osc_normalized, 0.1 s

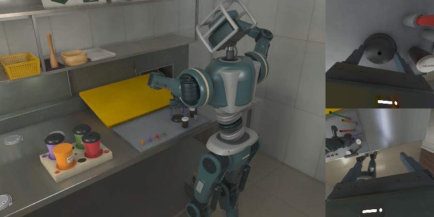R 401 -338 434, 0 0 -100, 0 -100 0, 110. L 458 -59 27, -1 0 -100, -49 -87 0, 82. Base. Camera -827 1086 902, 71 -56 -43, -63 -78 -2

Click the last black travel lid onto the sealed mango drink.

[0.000, 0.000, 0.000, 0.000, 0.000, 0.000, -1.00, 0.000, 0.000, 0.025, 0.000, 0.000, 0.000, -0.41, 0.000, 0.000, 0.000]
